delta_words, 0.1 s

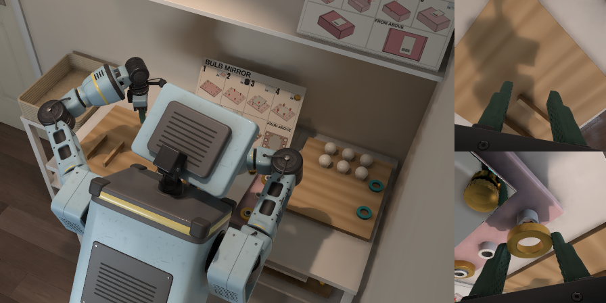R -138 1396 1155, -22 91 35, -84 1 -55, 51. L -280 1297 1366, 0 100 1, 8 1 -100, 43. Base. Camera 1470, 2 74 68, 100 -2 0

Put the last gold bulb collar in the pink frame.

R left 1 down 11 near 3 close 9 B500500500
